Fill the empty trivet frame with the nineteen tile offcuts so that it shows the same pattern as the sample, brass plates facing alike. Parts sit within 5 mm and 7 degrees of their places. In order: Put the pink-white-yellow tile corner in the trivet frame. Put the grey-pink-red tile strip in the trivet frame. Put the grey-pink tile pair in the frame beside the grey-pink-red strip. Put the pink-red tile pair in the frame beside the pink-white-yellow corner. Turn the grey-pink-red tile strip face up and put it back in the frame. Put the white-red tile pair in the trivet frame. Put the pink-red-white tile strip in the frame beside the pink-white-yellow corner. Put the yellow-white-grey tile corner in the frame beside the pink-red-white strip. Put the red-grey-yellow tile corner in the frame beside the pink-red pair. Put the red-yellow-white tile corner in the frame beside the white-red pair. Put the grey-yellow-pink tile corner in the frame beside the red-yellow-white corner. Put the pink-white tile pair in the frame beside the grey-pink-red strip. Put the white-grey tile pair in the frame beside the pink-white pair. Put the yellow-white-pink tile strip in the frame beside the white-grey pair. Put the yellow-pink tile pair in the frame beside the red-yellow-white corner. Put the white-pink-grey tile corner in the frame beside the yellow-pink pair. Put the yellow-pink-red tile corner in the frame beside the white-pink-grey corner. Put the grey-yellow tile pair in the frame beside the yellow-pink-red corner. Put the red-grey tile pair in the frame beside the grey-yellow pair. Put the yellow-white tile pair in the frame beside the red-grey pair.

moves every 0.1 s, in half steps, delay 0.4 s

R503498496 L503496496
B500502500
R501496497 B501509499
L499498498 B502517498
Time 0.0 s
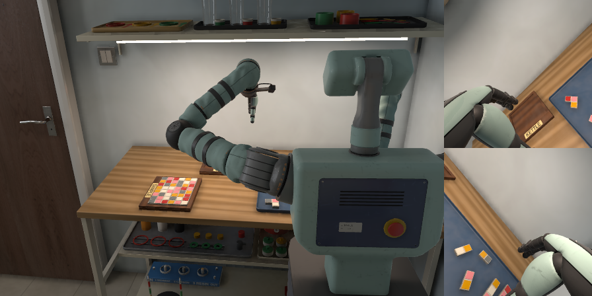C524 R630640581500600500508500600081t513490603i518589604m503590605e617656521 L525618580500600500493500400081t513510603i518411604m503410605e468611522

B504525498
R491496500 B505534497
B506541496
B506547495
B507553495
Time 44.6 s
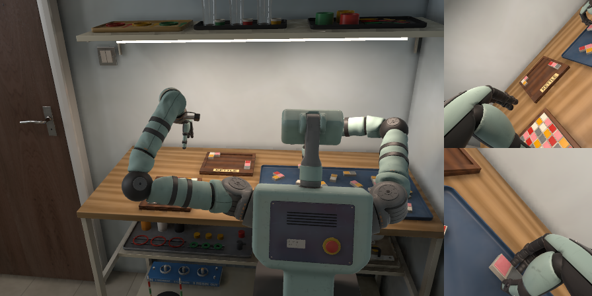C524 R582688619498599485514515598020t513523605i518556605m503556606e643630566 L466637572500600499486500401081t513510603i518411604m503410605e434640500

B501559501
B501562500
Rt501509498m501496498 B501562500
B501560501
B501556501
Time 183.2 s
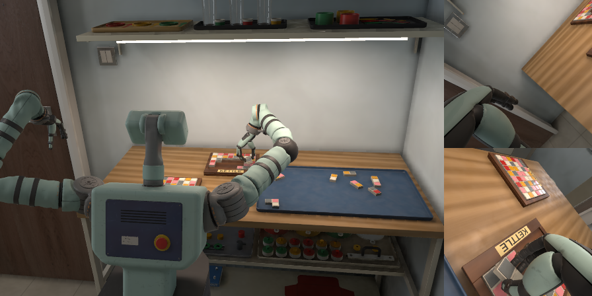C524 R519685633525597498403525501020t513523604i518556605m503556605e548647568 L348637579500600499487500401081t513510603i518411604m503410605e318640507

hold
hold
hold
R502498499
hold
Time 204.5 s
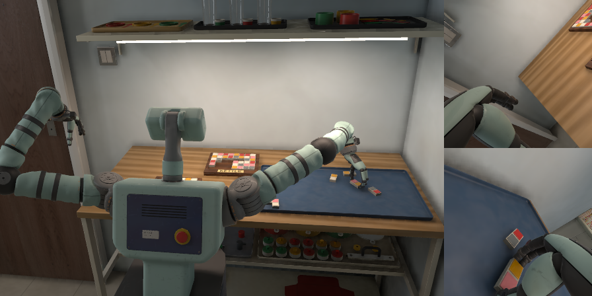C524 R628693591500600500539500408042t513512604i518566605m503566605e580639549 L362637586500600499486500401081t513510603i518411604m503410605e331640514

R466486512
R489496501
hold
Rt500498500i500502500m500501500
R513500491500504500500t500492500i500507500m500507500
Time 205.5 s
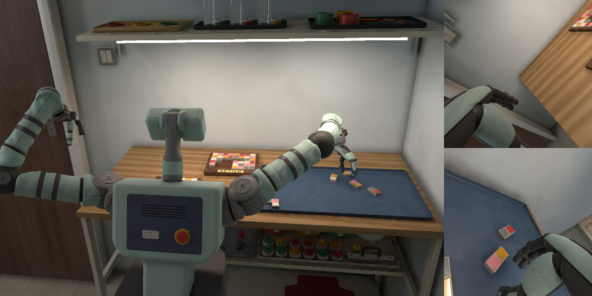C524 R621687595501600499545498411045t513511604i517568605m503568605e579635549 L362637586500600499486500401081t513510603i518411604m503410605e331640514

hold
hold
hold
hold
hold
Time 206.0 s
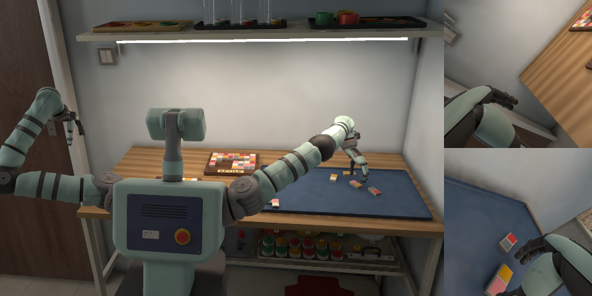C524 R628688592500600500539500408055t513506604i517573605m503574605e579637550 L362637586500600500486500401081t513510603i518411604m503410605e331640514

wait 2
R496514497
R497532499503500501500
R499530498
R500520496
R498508496
hold
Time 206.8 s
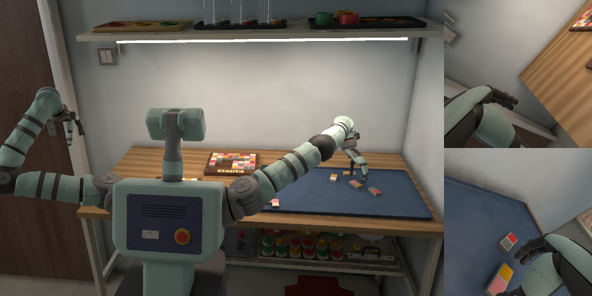C524 R627691592500600500539500408055t513506604i517573605m503574605e580639550 L362637586500600499486500401081t513510603i518411604m503410605e331640514

hold
Rt500507500i500495500m500495500
hold
Ri500495500m500495500
Rt500500501i500495500m500495500
Rt500503500i500498500m500499500
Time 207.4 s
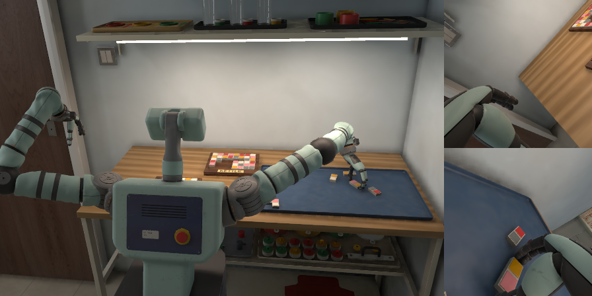C524 R627695592500600501539501408055t513506604i517573605m503574605e580640549 L362637586500600500486500401081t513510603i518411604m503410605e331640514

Rt500508500i500497500
Rt501513499i500496500m500499500
Rt501511499
R499494498i500493500m500496500
R499488498i500493499
R499480498t500509499
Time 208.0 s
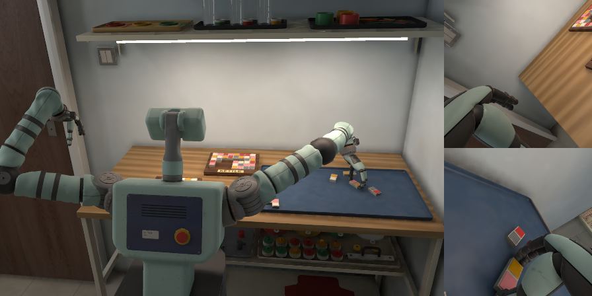C524 R627695592500600501539501408046t513510605i517569605m503569605e580640549 L362637586500600499486500401081t513510603i518411604m503410605e331640514

R498476496
R487470502499498498500
R466466512497492499500
R436466528497484499500
R405470543496476497500
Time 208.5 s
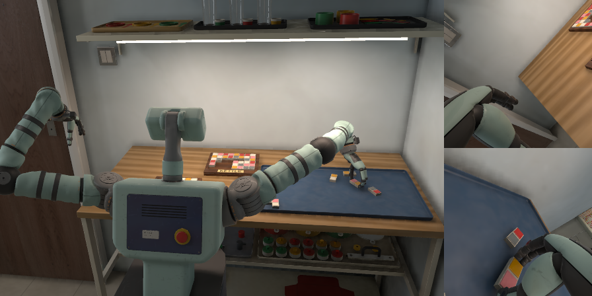C524 R628693592500600501539501408045t513511604i517569605m503569605e580638549 L362637586500600499486500401081t513510603i518411604m503410605e331640514

R387474552495470498500
R382480554495470498500
R382486554496470497500
R381490553496470497500
R381490553496470497500
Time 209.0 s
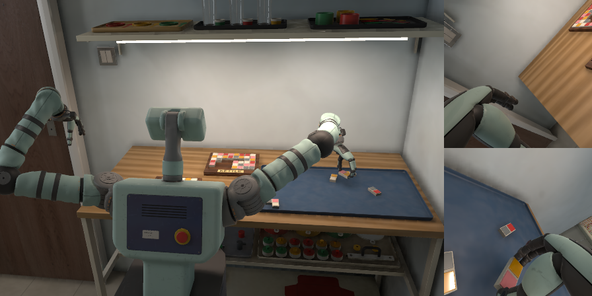C524 R611685600502600498552498415045t513511605i517569605m503569605e576630550 L362637586500600499486500401081t513510603i518411604m503410605e331640514

R382492554497470499500
R382494554497470499500
R384498553496470497500e434504560
R384498553496470497500e430510557
R385498551498470496500
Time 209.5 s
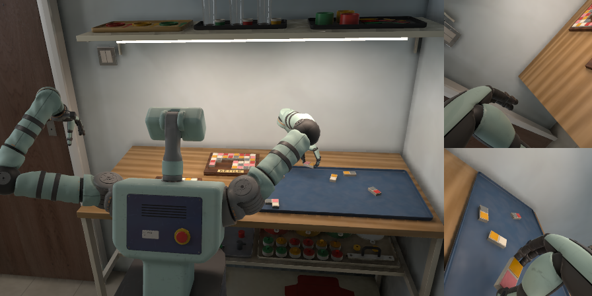C524 R579682616507600495574492434045t513511605i517569605m503569605e564625562 L362637587500600499486499401081t513510603i518411604m503410605e331640514

R385500551498470496500
R384502553498470496500
R385506553500470496500
R385508553501470497500
R400512545501472497500
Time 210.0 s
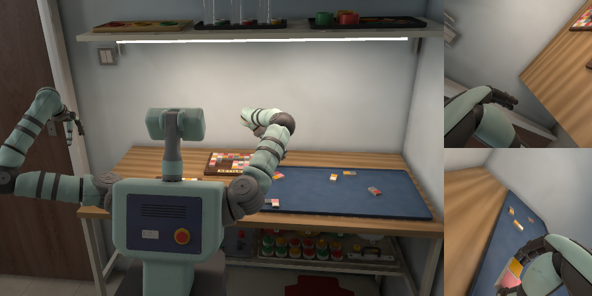C524 R546682632512599494590487458045t513511605i517569605m503569605e543625577 L362637587500600499486499401081t513510603i518411604m503410605e331640514

R425518533501478497500
R454516520502486499500
R483506506
hold
hold
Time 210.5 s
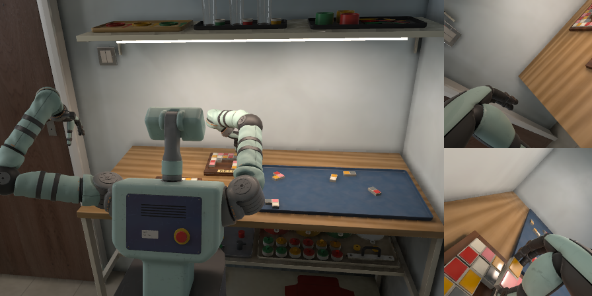C524 R516685646517598497597482484045t513511605i517569605m503569605e518632586 L362637587500600499486500401081t513510603i518411604m503410605e331640514

hold
hold
hold
R505498497
hold
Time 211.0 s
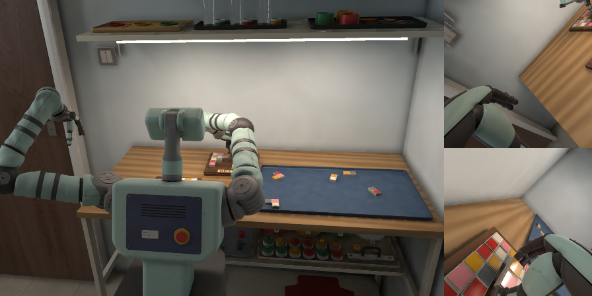C524 R512687648518598498598482488045t513511605i517569605m503569605e516634587 L362637586500600499486500401081t513510603i518411604m503410605e331640514

hold
R503496496
hold
hold
R503502496496502500500
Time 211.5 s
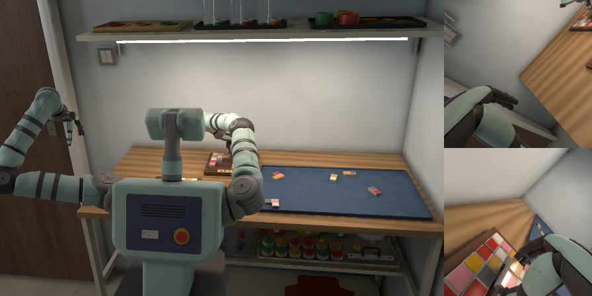C524 R513687648518598498598482488045t513511605i517569605m503569605e516634587 L362637587500600499486500401081t513510603i518411604m503410605e331640514

R501508497492502502500
R501516497495500503500
R503520496498500501500
R503512496
R503502496
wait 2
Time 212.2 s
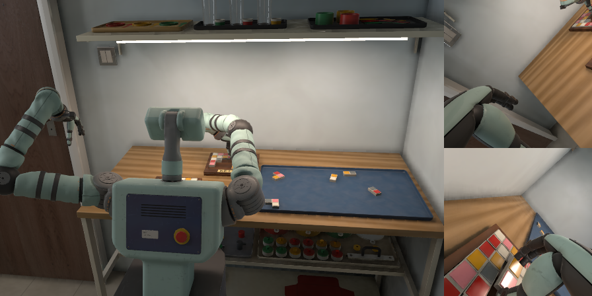C524 R513690648517598494598483488045t513511605i517569605m503569605e515637588 L362637587500600499486500401081t513510603i518411604m503410605e331640514

R503498496
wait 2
R503496496
Rt500507499i500495500m500497499
Rt500503500i500498500m500499500
Rt500499500i500501500m500501500
Rt500499500i500502500m500502500
Rt500498500i500502500m500502500
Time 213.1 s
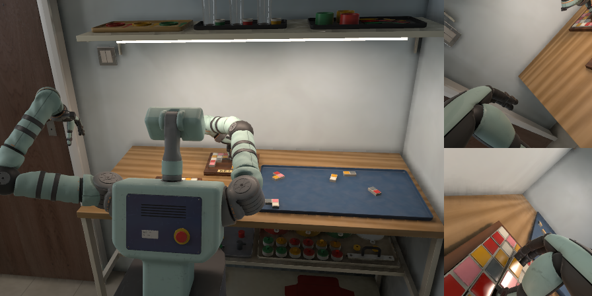C524 R513692648517598494598483488045t513511604i517569605m503569605e515637588 L362637587500600499486500401081t513510603i518411604m503410605e331640514

Rt500498500i500503500m500503500
Rt500496500i500503500m500503500
hold
Rt500497500
hold
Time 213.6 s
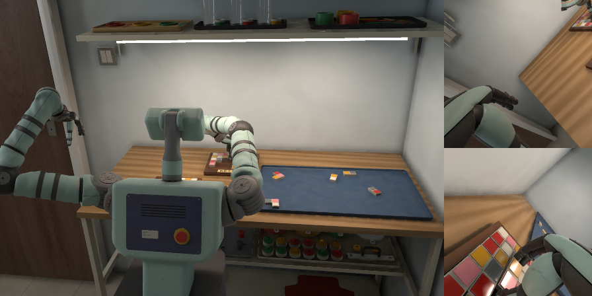C524 R513692648517598494598483488049t513509605i518571605m503571605e515637588 L362637587500600499486500401081t513510603i518411604m503410605e331640514

hold
R505496497
R509496496
R511496495
R509496496
R505494497
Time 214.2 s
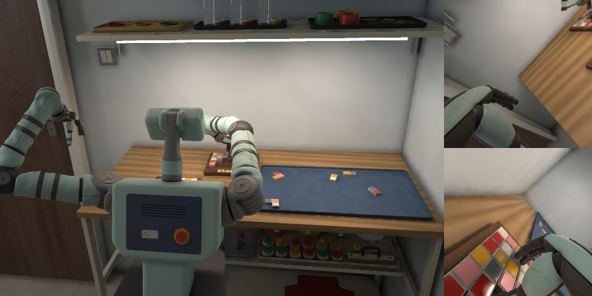C524 R513692648517598494598483488056t513505605i518573605m503574605e515637588 L362637587500600499486500401081t513510603i518411604m503410605e331640514

R501488497
R500480496
R504474496500498500500
R521468501501486502500e527488496
R538464501501472506500
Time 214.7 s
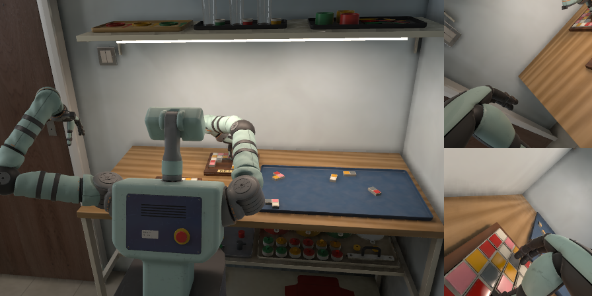C524 R514691648517598494598483488056t513505605i518573605m503574605e516636587 L362637587500600499486500401081t513510603i518411604m503410605e331640514

R556470488500454509500
R566478472500438509500
R562488454501430511500
R553494440498430510500
R545498429497430508500
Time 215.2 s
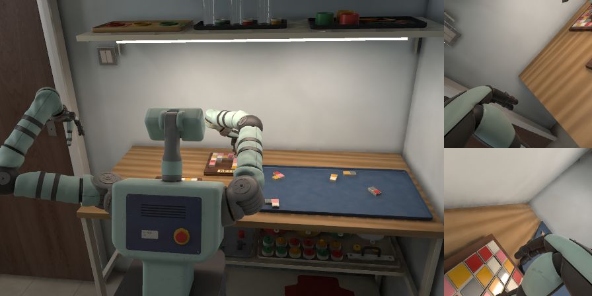C524 R522683648514599497599486509056t513505605i518573605m503574605e530628583 L362637587501600499486499401081t513510603i518411604m503410605e331641514

R539500420496430506500
R538504414494430505500
R535506409494430505500
R532512403494432505500
R528516403493434504500
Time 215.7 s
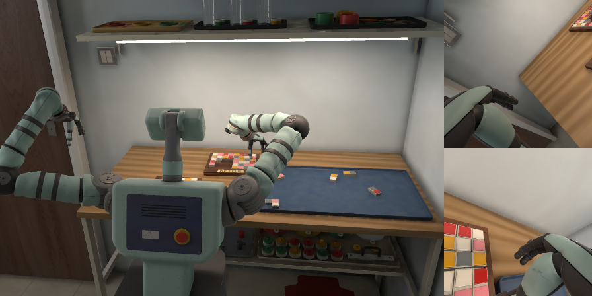C524 R535682631506600504571493570056t513505605i518573605m503574605e567625559 L362637586501600499486500401081t513510603i518411604m503410605e331641514

R521520420493446504500
R515522441495460503500
R509514469496478500500
hold
R499500498
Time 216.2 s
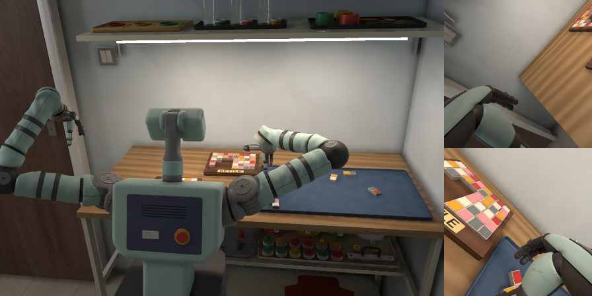C524 R542686607501600502517498599056t513505605i518573605m503574605e587637526 L362637586500600500486500401081t513510603i518411604m503410605e331641514

hold
B499500500
B492499500
B478497499
B464494499
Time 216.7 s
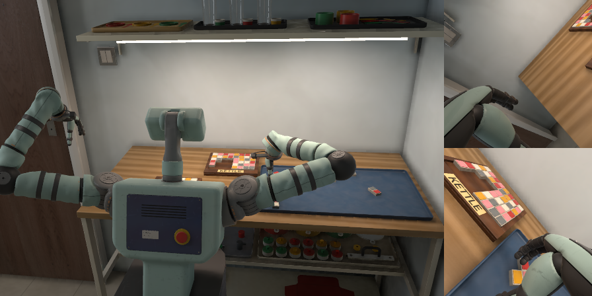C524 R543688603501600500507500600056t513505605i518573605m503574605e588639520 L362637587500600499486499401081t513510603i518411604m503410605e331640515

B453493499
B447492499
B446492499
B450492499
B457494499
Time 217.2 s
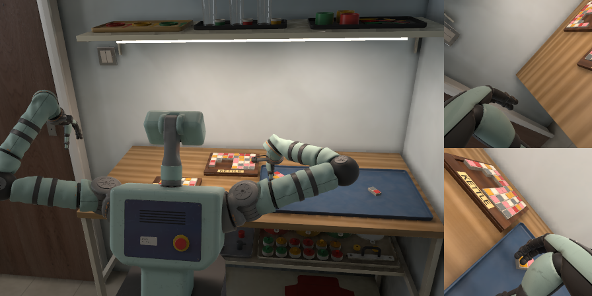C524 R544688588501600500508500600056t513505605i518573605m503574605e588639505 L362637572500600499486500401081t513510603i518411604m503410605e332641499

B469496499
B484497500
hold
hold
hold
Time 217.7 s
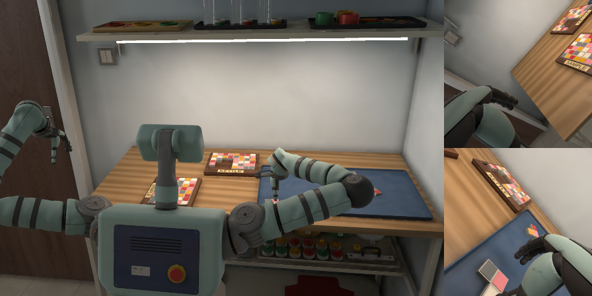C524 R544688561500600500508500600056t513505605i518573605m503574605e588639480 L363636546500600500485500401081t513510603i518411604m503410605e331640476

hold
hold
hold
hold
hold
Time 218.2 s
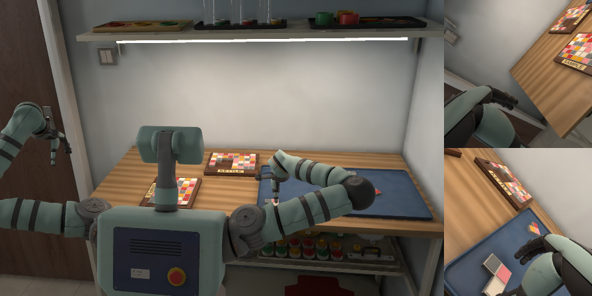C524 R544688561500600500508500600056t513505605i518573605m503574605e589639479 L363637546500600499486499401081t513510603i518411604m503410605e332641474

hold
R500500496
R497514495
R496530496501498502500
R498530496
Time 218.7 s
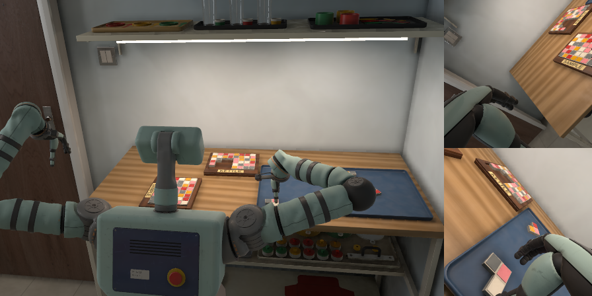C524 R544688561500600500508500600056t513505605i518573605m503574605e589639478 L363637546500600499485499401081t513510603i518411604m503410605e332641474

R501520497
R499510498
hold
hold
hold
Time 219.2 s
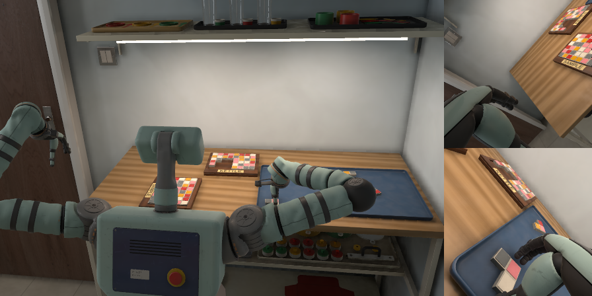C524 R544695560500600500507500600056t513505605i518573605m503574605e589640479 L363637546500600499486500401081t513510603i518411604m503410605e332641474

R502496499
Rt500503500i500497500m500497500
Rt500505500i500495500m500495500
Rt500505500i500495500
Rt500505500i500495500m500495500
Rt500504500i500495500m500495500
Rt500502500i500499500m500499500
Rt500507500i500497500m500499500
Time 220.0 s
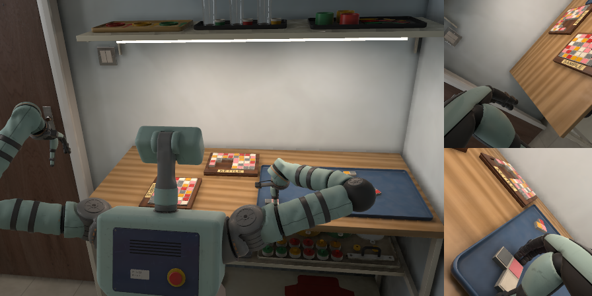C524 R544695561500600500507500600050t513508605i518570605m503570605e589640479 L363637546500600499486500401081t513510603i518411604m503410605e332641474

Rt500511499i500495499m500499499
Rm500498499
R499488498i500493499m500496499
R498478501
R494468519
R486460543502502499500t501510499
R473460576504502500500
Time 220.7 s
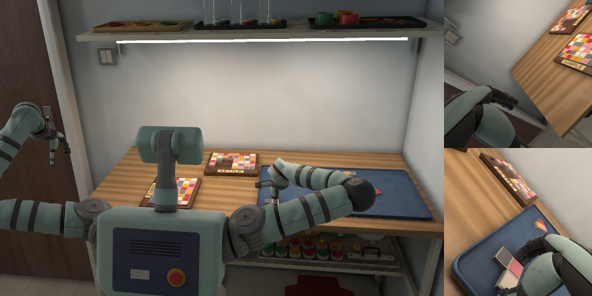C524 R544694561500600500507500600045t513511605i518568605m503569605e589640479 L363637546500600499486500401081t513510603i518411604m503410605e332641474

R461466602506502499500
R453474613508502498500e451470609
R448480611511502499500e443476605
R439482606511502499500
R429488600513504498500
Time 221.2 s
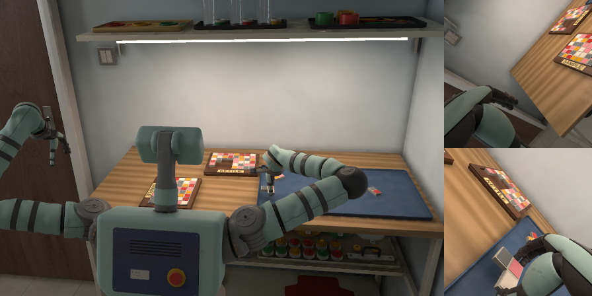C524 R538685577500600502508498600045t513510605i518568605m503568605e584635495 L363637546500600500486500401081t513510603i518411604m503410605e332640474

R414496587515504499500
R406506567515504499500
R417518535513502500500
R439526508511502499500
R470516497
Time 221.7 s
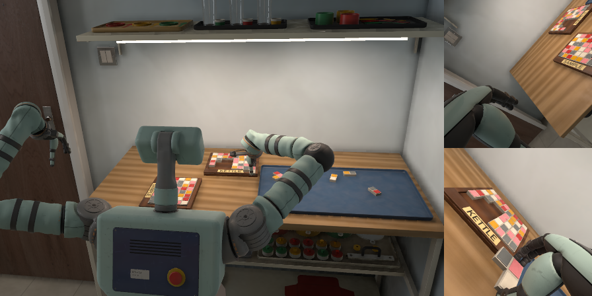C524 R520682607502599511511489599045t513510605i518568605m503568605e566631522 L363637546500600499486500401081t513510603i518411604m503410605e332641474

R494504496503500501500
hold
hold
B501500500
B508502500
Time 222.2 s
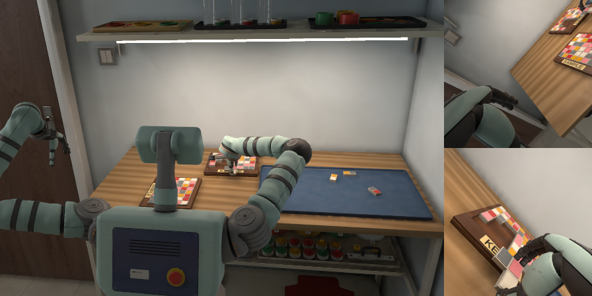C524 R506687612503598518513482598045t513510605i518568605m503568605e557632531 L363637546500600500486500401081t513510603i518411604m503410605e332641474

B521505501
R500502504 B535507501
B544509501
R501502506500500500500 B548511502
B547511502
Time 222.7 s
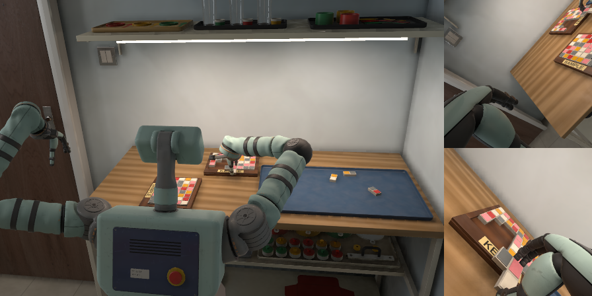C524 R506686615502598519513481597045t513510605i518568605m503568605e557633536 L362636548500600500486500401081t513510603i518411604m503410605e331640478

B540509502
B528506501
B514503500
hold
hold
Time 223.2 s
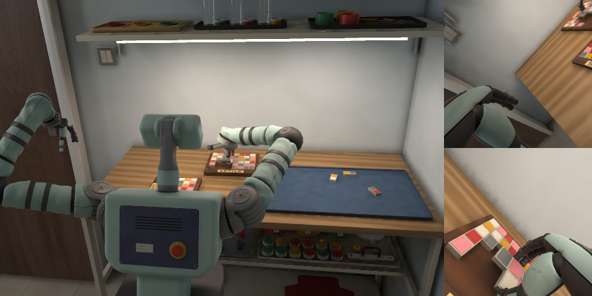C524 R503688643502598518512482598045t513510605i518568605m503568605e555632561 L360637576501600499486499401081t513510603i518411604m503410605e330641502

hold
hold
hold
hold
hold
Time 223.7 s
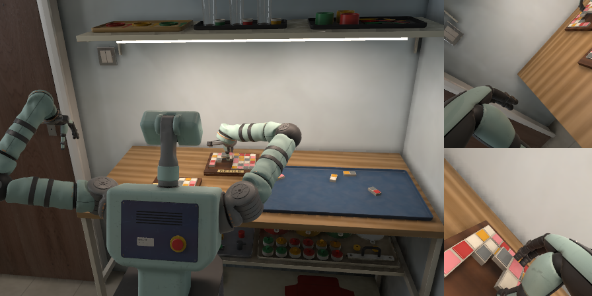C524 R503686644502598519512481597045t513510605i518568605m503568605e554632565 L360636577500600500486500401081t513510603i518411604m503410605e329641505

R504498491501500502500
R506506490
R504516496
R504522498
R502514499
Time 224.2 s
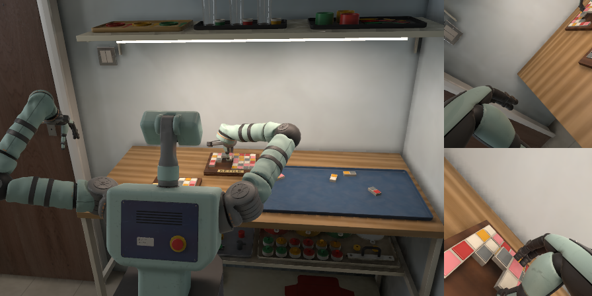C524 R503687645502598518512481598045t513510605i518568605m503568605e555633565 L359637578500600500486500401081t513510603i518411604m503410605e329641506

R504504498
hold
R504496498
hold
hold
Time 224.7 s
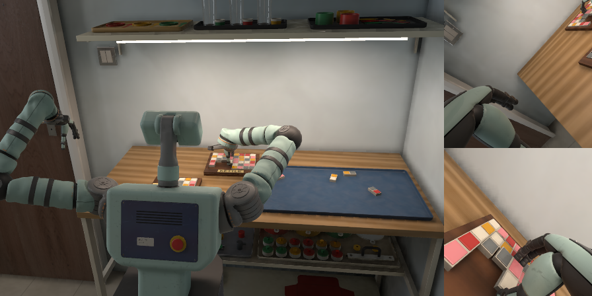C524 R504692645502598518512482598045t513510605i518568605m503568605e555635565 L359637578500600499486500401081t513510603i518411604m503410605e329641506

hold
Rt500505500i500497500m500498500
Rt501500500i500499500m500499500
Rt500499500i500501500m500501500
Rt500499500i500502500m500502500
Rt500498500i500503500m500503500
Rt500497500i500503500m500503500
Rt500497500i500504500m500504500
